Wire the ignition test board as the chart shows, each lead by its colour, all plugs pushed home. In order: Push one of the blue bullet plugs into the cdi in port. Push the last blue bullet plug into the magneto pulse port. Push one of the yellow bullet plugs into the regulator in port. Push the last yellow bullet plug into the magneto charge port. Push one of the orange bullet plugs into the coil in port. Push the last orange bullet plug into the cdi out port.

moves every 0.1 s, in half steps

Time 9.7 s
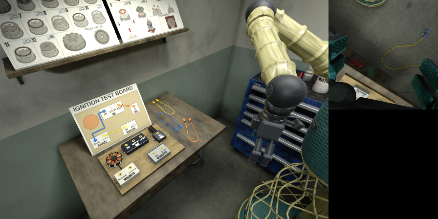C537 R578615347501600500455501411112e602529461

hold
B500500505
B500500518
R500500498 B500500535
B500500550
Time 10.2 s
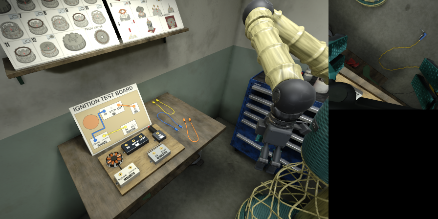C537 R579615339501600500462500408112e597529456

R499500494 B500500561
R501500496 B500500567
B500500565
B500500560
B500500550
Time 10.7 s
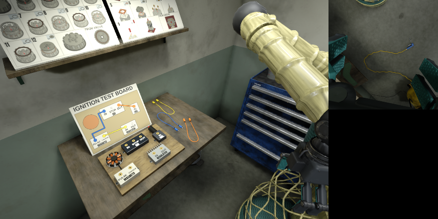C537 R588615311501600501484501401112e579529429

B500500534
B500500517
R499498504
hold
hold
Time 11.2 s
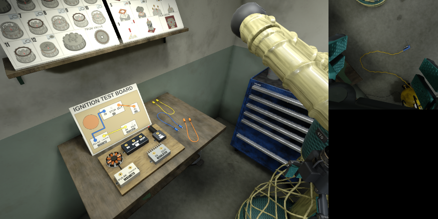C537 R590615307501600500489501401112e574529422

hold
hold
hold
R500500502
hold
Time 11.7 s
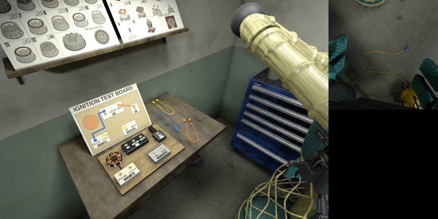C537 R590615307501600500488501401112e575529422

hold
hold
R500500500
R495500503500504500500
R487498505498510500500
R479498509498516500500e496508517
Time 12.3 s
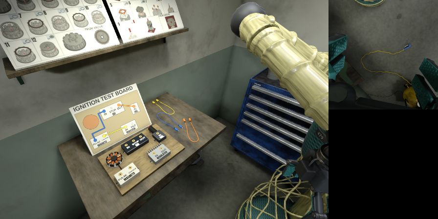C537 R588615308500600500483500401112e575529423

R474498512498520499500e493514524
R465498516496526499500e493516530
R457498520496532499500e495516538
R451500526496536499500e494520543
R446500531495540497500e493522549
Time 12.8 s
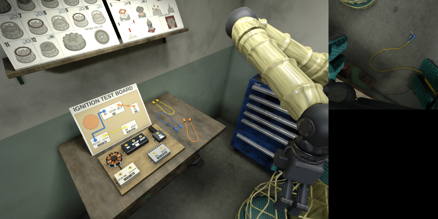C537 R577615313501600496457497410112e573533432

R439502537495546497500e494524553
R434504542495552497500e495528559
R429508549495556497500e498530562
R427510556495558495500e499532566
R422514563495562495500e500538570
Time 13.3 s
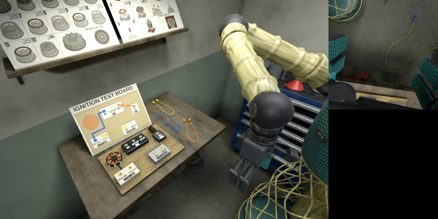C537 R559617326502600490418496443112e572541448

R418516571495566495500e505538575
R420522578494570493500e508542576
R421526584496572491500e510544578
R421532592496574491500e514546577
R423538600498574490500e518546578
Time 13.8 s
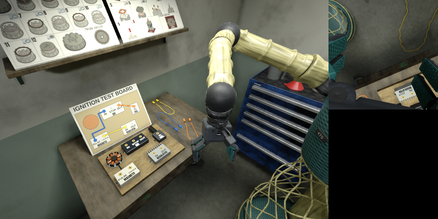C537 R538624349501599485400502506112e574553468

R429542607498576490500e520552577
R432546613500578490500e525550578
R439552615499578488500e528550574
R444556620499578488500e534546574
R451558624501578487500e538546575
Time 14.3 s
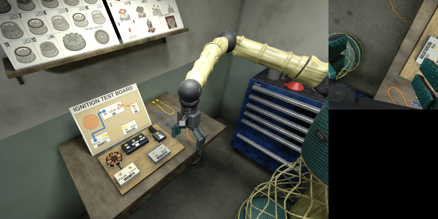C537 R521638380501599483431513572112e581566489

R460560627503576487500e539546571
R466562625503574487500e540544565
R474564625504572489500e544542564
R482564623504570489500e545540559
R490564624504568489500e549538558
